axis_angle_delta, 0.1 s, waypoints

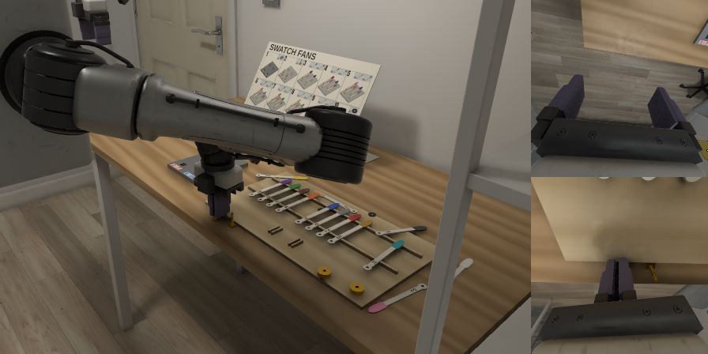R 339 -131 23, 0 0 -100, 23 -97 0, 3. L 332 443 304, 0 0 -100, 0 -100 0, 94. Base. Camera -146 -890 538, 56 70 -44, 78 -63 0

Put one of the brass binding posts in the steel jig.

right position: 0.0 0.0 1.5; gripper: 0.0
base: 0.0 0.0 0.0
